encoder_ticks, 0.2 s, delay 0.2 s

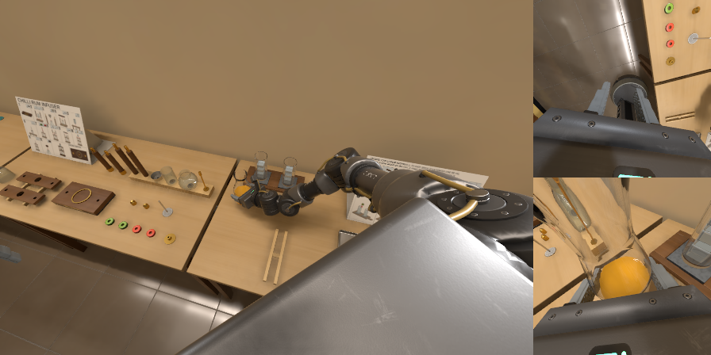R joints 50 30 -115 73 30 -32 -96, 628 -200 86, 84 23 -50, 26 -97 -1, 79. L joints 113 50 -120 103 -75 12 -24, 506 394 383, 0 0 -100, 26 -96 0, 42. Torso joints 925. Base. Head -30 51. Camera 117 -38 835, 54 -31 -78, -50 -87 0
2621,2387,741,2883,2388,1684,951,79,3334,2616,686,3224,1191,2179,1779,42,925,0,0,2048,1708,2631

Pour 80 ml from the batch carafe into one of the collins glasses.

2616,2475,773,2939,2382,1804,1061,69,3334,2617,685,3225,1191,2178,1779,42,925,0,0,2048,1708,2631
